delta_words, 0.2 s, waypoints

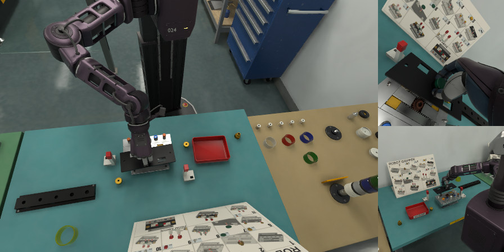R -79 621 248, 0 100 0, 19 0 -98, 19, tips 12 22 104, 20 54 105, 5 55 105, -8 34 48, -18 34 44. Base. Camera 749, 9 85 52, 99 -10 0

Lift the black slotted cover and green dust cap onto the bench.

R right 10 down 20 near 48 tipaway 0 close 15t501514496i499493497m500494498r500500499l500500500 B500500500
